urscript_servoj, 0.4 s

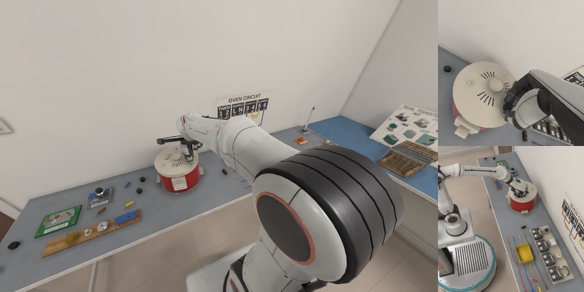R joints -6 -6 117 -24 40 12, 589 50 176, -1 0 -100, 99 -12 -1, 17, tips 20 46 176, 34 85 177, 9 84 178, -14 60 80, -31 60 72. Torso joints 384. Camera 21 123 682, 73 -30 -61, -38 -92 0
servoj([-0.1110, -0.1086, 2.0443, -0.4213, 0.6922, 0.2149])
rq_move(223)
set_thumb([0.020, 0.046, 0.176])
set_index([0.034, 0.085, 0.177])
set_middle([0.009, 0.084, 0.178])
set_ring([-0.014, 0.060, 0.080])
set_little([-0.031, 0.060, 0.072])
set_torso([0.384])

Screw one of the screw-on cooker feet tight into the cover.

servoj([-0.2675, -0.0324, 1.9673, -0.9281, 1.0342, 0.9482])
rq_move(251)
set_thumb([0.024, 0.060, 0.172])
set_index([0.033, 0.077, 0.175])
set_middle([0.008, 0.078, 0.175])
set_ring([-0.014, 0.061, 0.079])
